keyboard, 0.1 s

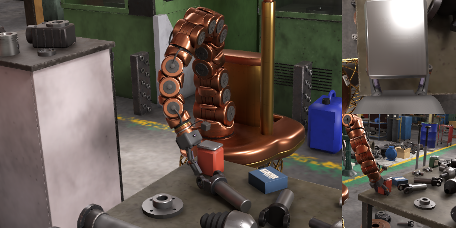R 80 808 1733, 44 83 -34, -60 0 -80, 73. Camera 824, -1 33 94, 100 4 0

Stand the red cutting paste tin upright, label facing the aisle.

> a1 r5 w2
